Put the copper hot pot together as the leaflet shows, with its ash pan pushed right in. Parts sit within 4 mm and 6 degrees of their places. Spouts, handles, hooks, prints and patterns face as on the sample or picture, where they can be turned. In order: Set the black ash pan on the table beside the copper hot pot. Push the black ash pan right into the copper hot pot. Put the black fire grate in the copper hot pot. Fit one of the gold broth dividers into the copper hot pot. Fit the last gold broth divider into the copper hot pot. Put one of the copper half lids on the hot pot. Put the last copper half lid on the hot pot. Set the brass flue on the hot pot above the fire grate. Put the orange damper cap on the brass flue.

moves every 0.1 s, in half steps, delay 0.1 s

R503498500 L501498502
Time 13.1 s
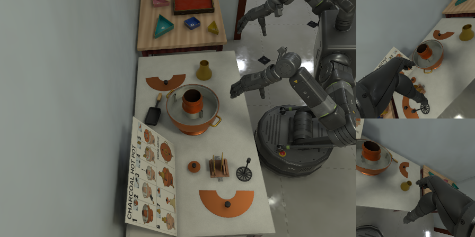C555 R574709514500600500403500526096t515488623i521606624m504606625r487607622l472604602e620674583 L558716427500600500596500474096t515512623i521394624m504394625r487393622l472396602e632705375

hold
R502498503 Li501500500r500511501l500502501
R502498503 L504496502i502500500m501500500r500542494l502524507
Li502500500m502500500r502563467l506554496
Lr503551448l507561468
Ll505539455
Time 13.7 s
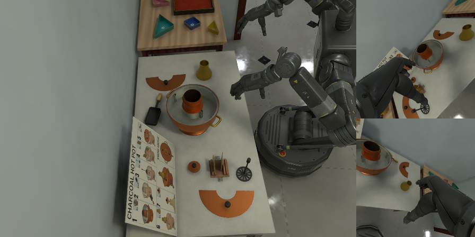C555 R574709514500600500404500526096t515488623i521606624m504606625r487607622l472604602e620674583 L558715427500600500596500474096t515512623i523395624m506394625r489456591l477450598e632705375

Ll501511465
Ll500499483
Lr500500495
Ll501500497
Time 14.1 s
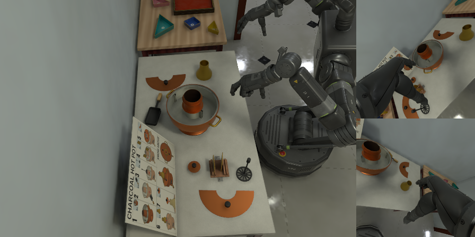C555 R574709514500600500404500526096t515488623i521606624m504606625r487607622l472604602e620674583 L558715427500600500596500474096t515512623i523394624m506394625r490460570l478461562e632705375

Ri501500500r500489501l500498501
Ri502500500m501500500r500458494l502476507
Ri502500500m502500500r502437467l506446496
Rm502500500r503449447l507439468
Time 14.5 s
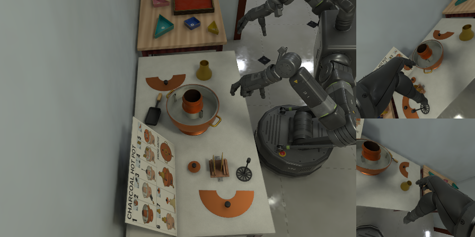C555 R574709514500600500404500526096t515488623i523605624m505606625r488563614l474577609e620674583 L558715427500600500596500474096t515512623i523394624m506394625r490460567l479461560e632705375

Rr502476456l505461455
Rr501496479l501489465
Rl500501483
Rr500500498
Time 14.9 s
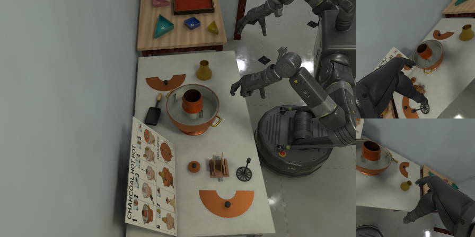C555 R574709514500600500404500526096t515488623i523606624m506606625r490539570l478539564e620674583 L558715427500600500596500474096t515512623i523394624m506394625r490460567l479461560e632705375

Rr500501496l501500497 B501502501
B504508504
Rr500500498 B508517508
Rr500500499 B511526513
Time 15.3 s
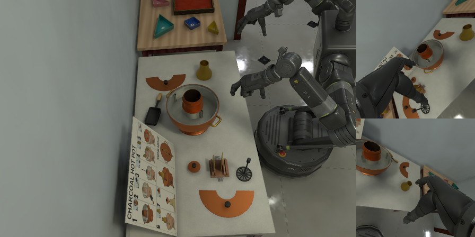C555 R573709512500600500403500526096t515488623i523606624m506606625r490540567l479539560e617674579 L558715425500600500597500474096t515512623i523394624m506394625r490460567l479461560e631706371

B515534516
B518541520
B521547522
B522551525
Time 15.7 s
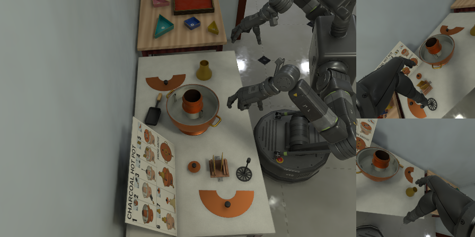C555 R562709493500600500402500520096t515488623i523606624m506606625r490540566l479539560e601674561 L551715405500600500598500479096t515512623i523394624m506394625r490460567l479461560e628706354

B524555527
B525559529
B526561529
B525560529
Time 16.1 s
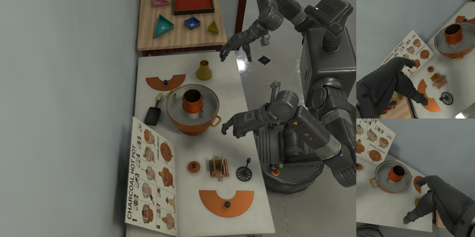C555 R547709462500600500401500512096t515488623i523606624m506606625r490540566l479539560e580674533 L544715374500600500599500487096t515512623i523394624m506394625r490460567l479461560e624706329

B525560529
B524557527
B523553526
B521548524
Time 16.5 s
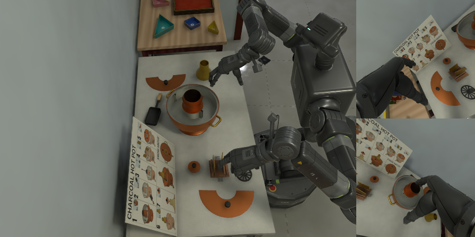C555 R533709425500600500400500503096t515488623i523606624m506606625r490540566l479539560e562674504 L538716337500600500600500497096t515512623i523394624m506394625r490460567l479461560e622705304

B519543521
B516536517
B513529514
B509521510
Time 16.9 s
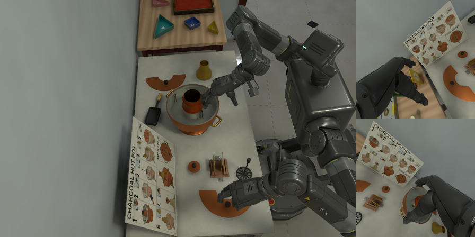C555 R527709405500600500400500498096t515488623i523606624m506606625r490540566l479539560e551674484 L536716317500600500600500502096t515512623i523394624m506394625r490460567l479461560e622705287

L502496506 B506512506
hold
hold
hold
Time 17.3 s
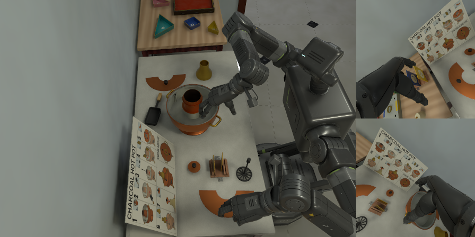C555 R525709399500600500400500497096t515488623i523606624m506606625r490540566l479539560e549674480 L536716312500600500600500503096t515512623i523394624m506394625r490460567l479461560e622705284

hold
hold
hold
hold
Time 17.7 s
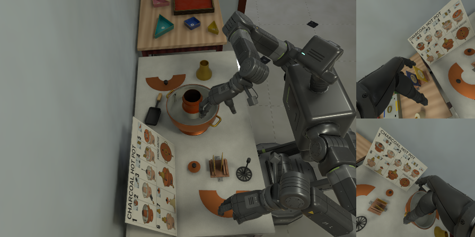C555 R525709399500600500400500497096t515488623i523606624m506606625r490540566l479539560e549674479 L536716312500600500600500503096t515512623i523394624m506394625r490460567l479461560e622706284

hold
hold
hold
hold
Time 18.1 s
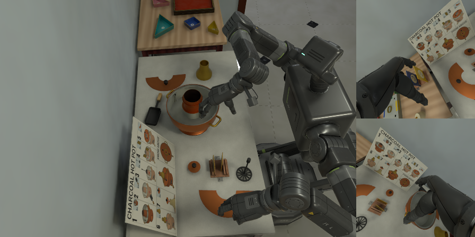C555 R525709400500600500400500497096t515488623i523606624m506606625r490540566l479539560e549674479 L536715312500600500600500503096t515512623i523394624m506394625r490460567l479461560e622705284

hold
R504500499498500497500
R510506497495500494500
R515510493491498489500e498502501
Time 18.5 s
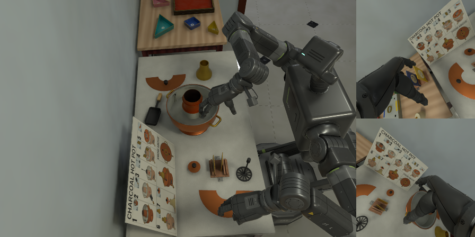C555 R526710399502600499400502497096t515488623i523606624m506606625r490540566l479539560e549675479 L536716312500600500600500503096t515512623i523394624m506394625r490460567l479461560e622705284

R520512489489498483500e501500504
R524514486485500478500e499502506
R530518484482500474500e496506508
R537516479479500471500e495508509
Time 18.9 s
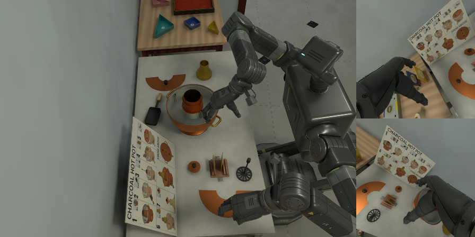C555 R532713395519597487402519495096t515488623i523606624m506606625r490540566l479539560e549675481 L536715312500600500600500503096t515512623i523394624m506394625r490460567l479461560e622705284

R544514475477502465500e495510509
R549512471473504460500e495510509
R552506469470508452500e493512511
R556496468467510449500e492514516
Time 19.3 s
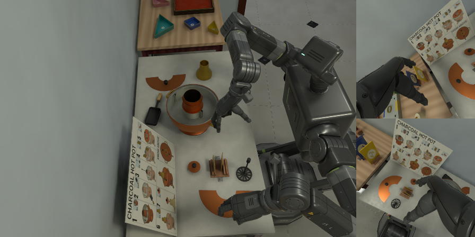C555 R542715388542586471410542492096t515488623i523606624m506606625r490540566l479539560e547677483 L536715312500600500600500503096t515512623i523394624m506394625r490460567l479461560e622705284

R558486467467512445500e493514513
R557476465464516439500e492516516
R551464465465522433500e492518519
R544450465463526427500e494516518
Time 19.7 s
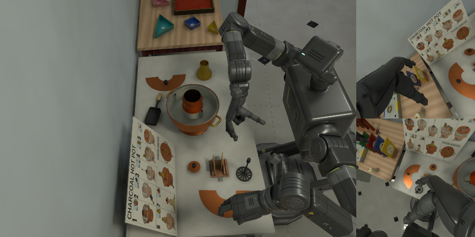C555 R554710380567551447433574487096t515488623i523606624m506606625r490540566l479539560e546680487 L536715312500600500600500503096t515512623i523394624m506394625r490460567l479461560e622705284

R534436465465530423500e492520519
R516426469467534419500e492522519
R496418472467536414500e492524522
R473416478469540410500e495520522
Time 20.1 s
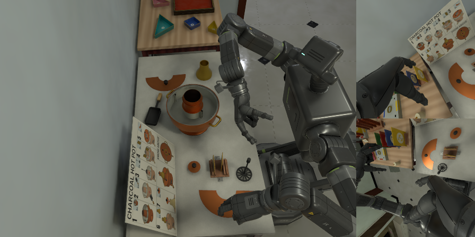C555 R558694372565496424479595477096t515488623i523606624m506606625r490540566l479539560e545684491 L536716312500600500600500503096t515512623i523394624m506394625r490460567l479461560e622706284

R450416486471544406500e497518525
R428426493474546403500e496524527
R406438503477548401500e493526521
R387454513481550395500e496524524
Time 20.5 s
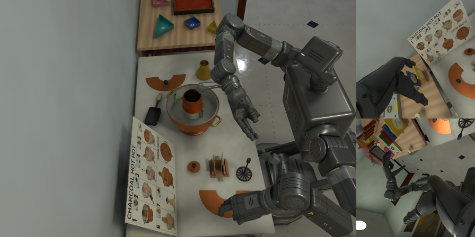C555 R541676369518450415532584457096t515488623i523606624m506606625r490540566l479539560e544689496 L536716312500600500600500503096t515512623i523394624m506394625r490460567l479461560e622706284

R375478523484550393500e497526525
R366502534487550393500e496528524
R359524548487552390500e497528528
R362540564487554390500
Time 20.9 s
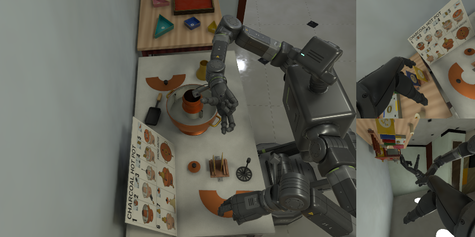C555 R511675376449455427562540432096t515488623i523606624m506606625r490540566l479539560e544693502 L536715312500600500600500503096t515512623i523394624m506394625r490460567l479461560e622705284

R363566581486556386500
R373574601485558387500e504534538
R394578614485558392500e508534542
R420576622487556400500e508534539
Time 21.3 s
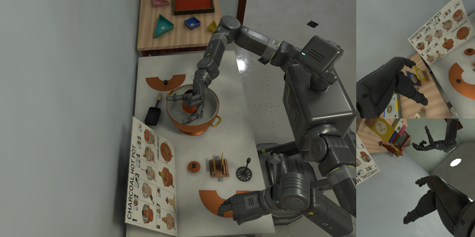C555 R483693396409510460539488409096t515488623i523606624m506606625r490540566l479539560e545700510 L536716312500600500600500503096t515512623i523394624m506394625r490460567l479461560e622705284

R443566624486552412500e510534538
R460558626487550419500e514532540
R479550624487546426500e515532539
R494546622489544432500e517530538
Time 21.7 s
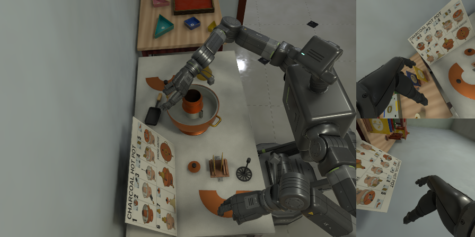C555 R474708423421560487491468406096t515488623i523606624m506606625r490540566l479539560e548707519 L536715312500600500600500503096t515512623i523394624m506394625r490460567l479461560e622706284

R507540615490540439500e519526536
R517534609491536443500e520522535
R527532601492534445500e519520531
R532526592493530449500e520518528
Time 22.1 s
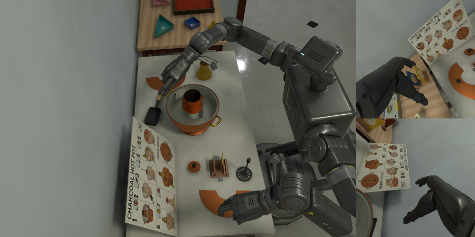C555 R478717445451587499455473415096t515488623i523606624m506606625r490540566l479539560e552712526 L536716312500600500600500503096t515512623i523394624m506394625r490460567l479461560e622706284

R536522584494526454500e520514525
R538518574496524460500e519514524
R538514567497520464500e516512520
R536514558498518468500e515512519
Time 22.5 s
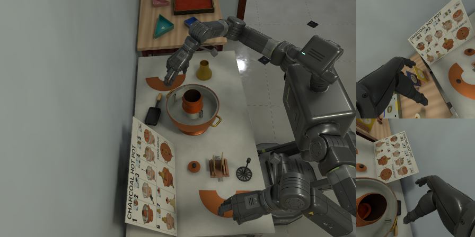C555 R487722461479598501435486426096t515488623i523606624m506606625r490540566l479539560e556715531 L536716312500600500600500503096t515512623i523394624m506394625r490460567l479461560e622706284

R534508549496514472500e511510514
R532504541497512477500e513508513
R526502533499508483500e510504510
R521502524500506487500e509502508
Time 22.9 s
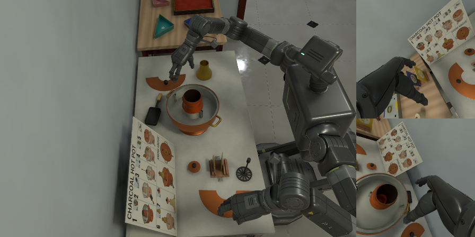C555 R494724470496600500427497432096t515488623i523606624m506606625r490540566l479539560e559717534 L536715312500600500600500503096t515512623i523394624m506394625r490460567l479461560e622706284

R514504517500504490500e502504503
R507498509501502494500
hold
hold
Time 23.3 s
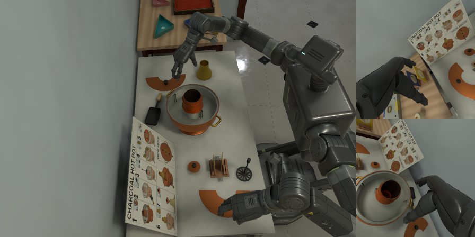C555 R496724472500600500425500433096t515488623i523606624m506606625r490540566l479539560e559717535 L536716312500600500600500503096t515512623i523394624m506394625r490460567l479461560e622706284

hold
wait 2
R504496502
hold
hold
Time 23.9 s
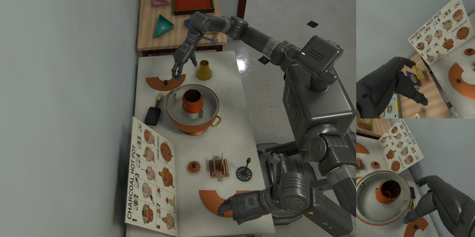C555 R496724472500600500426500433096t515488623i523606624m506606625r490540566l479539560e559717535 L536715312500600500600500503096t515512623i523394624m506394625r490460567l479461560e622706284

hold
R493502508499504498500t500504501i500493501m500496500 L501496502t500496501i500507501m500504500
R484510515496506498500t500510501i500492501m500490500 L501494502t500490501i500513501m500510500
R470520526493512495500i501493501m500490500 Lt500489501i501514501m500512500
R456530538491518492500i501496500m500495500 Lt500487500i501512500m500512500
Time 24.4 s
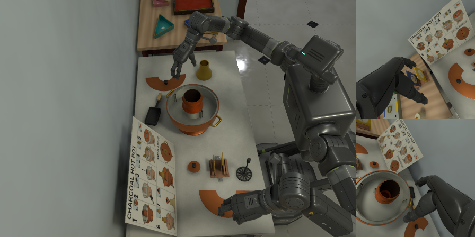C555 R494726473501600499424500435089t515495624i523598625m506600625r490540566l479539560e560718535 L536715312500600500600500503088t515505624i523405626m506401625r490460567l479461560e622705284

R440544547488524489500t500505501i500497500m500498500 Lt500488500i500511500m500512500
R431556552487528490500t500501500i500499500 Lt500487500i500511500m500512500
R429564552485530491500 Lt500487500i500511500m501512500
R430568547483530491500 Lt500488500i500510500m501512500
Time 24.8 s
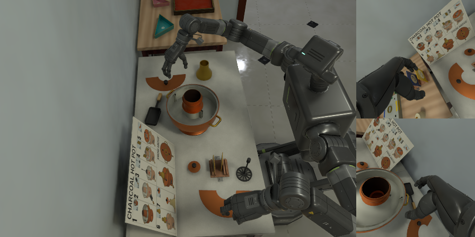C555 R481735483508599489413501450081t515499625i524595625m506596625r490540566l479539560e558723534 L536715312500600500600500503058t515490624i524419626m506416625r490460567l479461560e622705284

R434574542483530491500 Lt500491500i500505500m500507500
R437578537482530494500 Lt500498500i500504500m500505500
R441582529483530495500e492530486 Lt500498500m500503500
R443586522481532495500 Lt500497499i500504499m500503499l500500499
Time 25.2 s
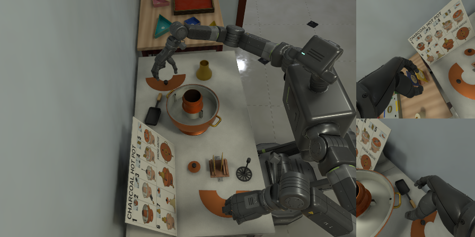C555 R466754491510596473404502472082t515499624i524596626m506596625r490540566l479539560e556729530 L536715312500600500600500503039t515481624i524427626m506426625r490460567l479461560e622705284

R448588508481532495500 Lt501484497i499509498m500508498r500500497l500500498
R452588497480532498500 Lt500498500i500501500m500502500r500500499l500500499
R457584478482532499500 Lt500503501i500497501m500499501l500500501
R463582463480532498500 Lm500496501l500500501
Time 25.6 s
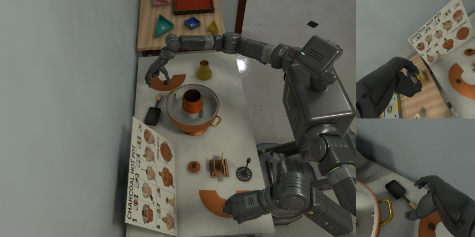C555 R455772490505591458400503494082t515499624i524596626m506596625r490540566l479539560e553738525 L536715312500600500600500503030t515475624i524430625m506430625r490460565l479461559e622705284

R470576450482530499500
R478568443483528501500
R486550444487522503500e496528482
R491536453488516502500e496518485
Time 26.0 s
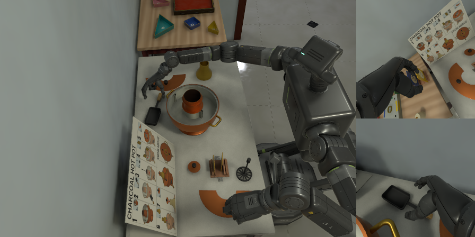C555 R450785480498585448401504511082t515499624i524596626m506596625r490540566l479539560e552746520 L536715312500600500600500503036t515479624i524428626m506427625r490460565l479461559e622705284

R497522467491510502500 L504496502
R499514480496508501500
R500504490
hold
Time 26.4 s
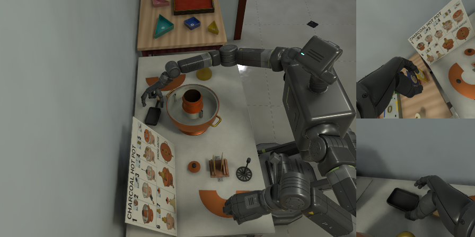C555 R448790473493583444402504518082t515499624i524596626m506596625r490540566l479539560e552748518 L536715312500600500600500503036t515479624i524428626m506427625r490460565l479461559e622705284

hold
L501498502
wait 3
L504496502
L505494503
hold
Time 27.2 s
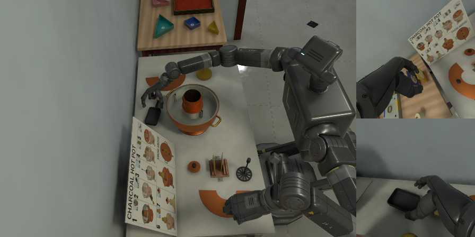C555 R448790473493583444402504518082t515499624i524596626m506596625r490540566l479539560e552748518 L536715312500600500600500503036t515479624i524428626m506427625r490460565l479461559e622705284

hold
L501498502
hold
R501504502
R504514502
R506526501
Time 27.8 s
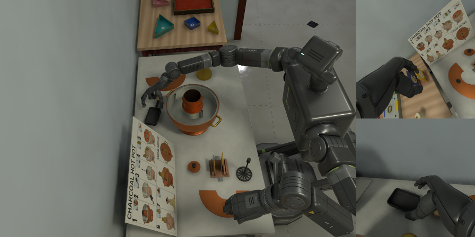C555 R448790473493583444402504518082t515499624i524596626m506596625r490540566l479539560e552748518 L536715312500600500600500503036t515479624i524428626m506427625r490460565l479461559e622705284

R504534502
R503534500t500506500i500496500m500495500
R501526502
R501516502t500506500i500496500m500495500
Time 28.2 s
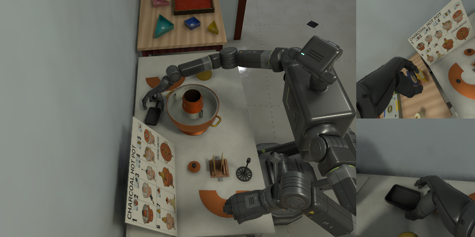C555 R449798473493583444402504518075t515503624i524593626m506592625r490540566l479539560e552751517 L536715312500600500600500503036t515479624i524428626m506427625r490460565l479461559e622705284

Rt500506500i500496500m500495500
Rt499501500i500496500m500495500
R501498502i500496500m500495500
Ri500496500m500495500
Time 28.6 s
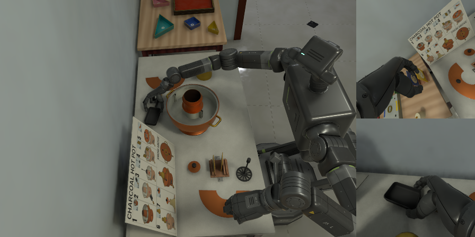C555 R449799473493583444402504518068t515505624i524589626m506587625r490540566l479539560e552752516 L536715312500600500600500503036t515479624i524428626m506427625r490460565l479461559e622705284

Ri500496500m500495500
Ri500495500m500501500
Ri500495500m500501500
Rt500503501i500500499m500499500
Rt501521499i499492499m500490498r500500498l500500498
